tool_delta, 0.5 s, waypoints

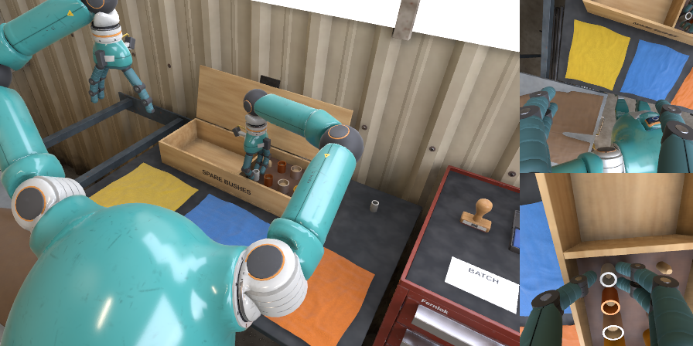R 3 705 899, 0 100 0, 57 0 82, 24, tips 0 -21 146, 12 20 147, -12 20 147. L -318 428 811, 0 100 0, 93 0 -36, 126, tips 0 75 145, 12 -74 147, -12 -74 147. Base. Camera 789, 1 62 78, 100 -2 0

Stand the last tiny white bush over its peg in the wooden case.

R499501480500500500509t500496500i500505500m500504500 B500500500
